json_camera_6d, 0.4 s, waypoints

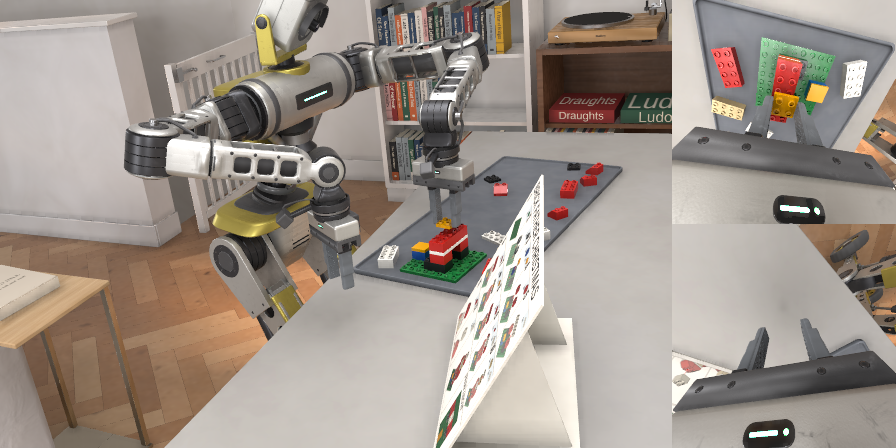R 8 95 1428, 13 92 38, -46 -28 84, 46. L 217 -10 1552, 13 91 39, -78 -15 61, 31. Base. Camera 717, -13 -91 -38
{"right": {"position": [0.008, 0.095, 1.428], "rotation": [-0.880, 0.282, -0.382, -0.457, -0.285, 0.843], "gripper": 0.046}, "left": {"position": [0.217, -0.010, 1.552], "rotation": [-0.613, 0.384, -0.691, -0.780, -0.151, 0.607], "gripper": 0.031}, "base": [0.000, 0.000, 0.000]}

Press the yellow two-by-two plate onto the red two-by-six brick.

{"right": {"position": [0.008, 0.095, 1.428], "rotation": [-0.880, 0.282, -0.382, -0.457, -0.285, 0.843], "gripper": 0.046}, "left": {"position": [0.218, -0.002, 1.549], "rotation": [-0.601, 0.380, -0.703, -0.789, -0.141, 0.598], "gripper": 0.000}, "base": [0.000, 0.000, 0.000]}
